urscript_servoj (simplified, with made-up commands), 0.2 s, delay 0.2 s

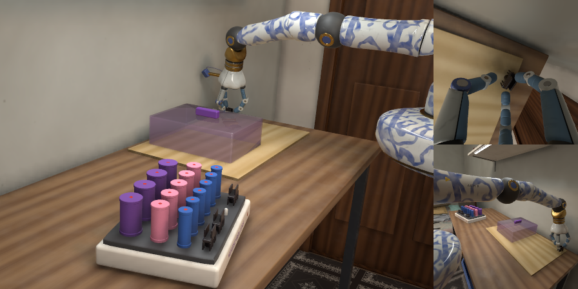R joints -1 83 -32 26 22 63 91, 757 -114 44, 17 -20 -96, -19 -97 17, 37, tips 0 -26 146, 23 14 147, -23 13 146. Torso joints 544. Base. Camera -3 1322 445, 46 -83 -31, -86 -50 6
servoj([-0.0237, 1.4493, -0.5542, 0.4623, 0.3897, 1.0933, 1.5883])
rq_move(188)
set_thumb([0.000, -0.026, 0.146])
set_index([0.023, 0.014, 0.147])
set_middle([-0.023, 0.013, 0.146])
set_torso([0.544])
set_base([0.000, 0.000, 0.0000])

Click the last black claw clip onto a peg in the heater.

servoj([-0.0235, 1.4491, -0.5538, 0.4624, 0.3896, 1.0931, 1.5868])
rq_move(203)
set_thumb([0.000, -0.022, 0.146])
set_index([0.019, 0.011, 0.147])
set_middle([-0.020, 0.011, 0.146])
